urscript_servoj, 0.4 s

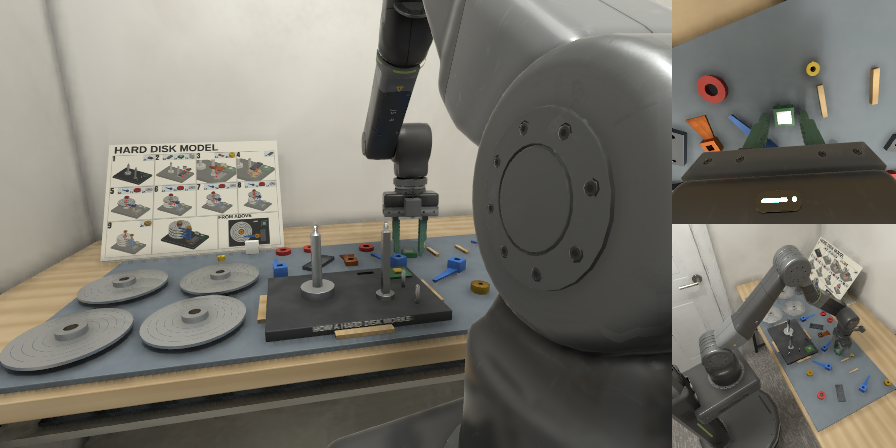R joints 15 54 76 0 49 8, 586 -205 30, -1 0 -100, -38 -93 0, 42. Torso joints 476. Base. Camera -23 175 261, 92 -32 -24, -34 -94 -3
servoj([0.2550, 0.9487, 1.3334, -0.0047, 0.8638, 0.1336])
rq_move(158)
set_torso([0.476])
set_base([0.000, 0.000, 0.0000])

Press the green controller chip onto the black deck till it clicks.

servoj([0.2549, 0.9595, 1.3329, -0.0041, 0.8536, 0.1329])
rq_move(206)
set_base([0.000, 0.000, -0.0001])
